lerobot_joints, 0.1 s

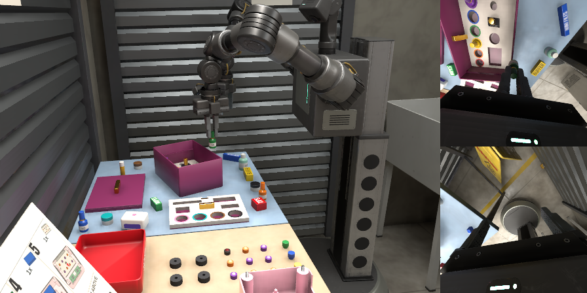R joints 135 25 -128 129 -54 22 -149, 420 -200 147, 0 0 -100, -41 -91 0, 110. L joints 127 28 -118 112 -69 27 -79, 487 212 167, -1 0 -100, -94 -33 1, 13. Torso joints 624. Base. Camera 500 1444 553, -3 -94 -33, -100 4 -2
{"right_j1.pos": 134.6, "right_j2.pos": 25.1, "right_j3.pos": -127.5, "right_j4.pos": 128.5, "right_j5.pos": -53.7, "right_j6.pos": 22.0, "right_j7.pos": -148.6, "right_grip.pos": 100, "left_j1.pos": 126.7, "left_j2.pos": 27.6, "left_j3.pos": -118.1, "left_j4.pos": 111.9, "left_j5.pos": -68.9, "left_j6.pos": 26.8, "left_j7.pos": -79.4, "left_grip.pos": 12, "t1.pos": 624.1, "forward.pos": 0.0, "left.pos": 0.0, "turn_left.pos": 0.0}

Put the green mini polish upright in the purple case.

{"right_j1.pos": 134.7, "right_j2.pos": 25.1, "right_j3.pos": -127.5, "right_j4.pos": 128.4, "right_j5.pos": -53.7, "right_j6.pos": 22.3, "right_j7.pos": -148.7, "right_grip.pos": 100, "left_j1.pos": 123.9, "left_j2.pos": 23.0, "left_j3.pos": -122.3, "left_j4.pos": 97.7, "left_j5.pos": -68.5, "left_j6.pos": 28.5, "left_j7.pos": -90.4, "left_grip.pos": 7, "t1.pos": 623.0, "forward.pos": 0.0, "left.pos": 0.0, "turn_left.pos": 0.0}
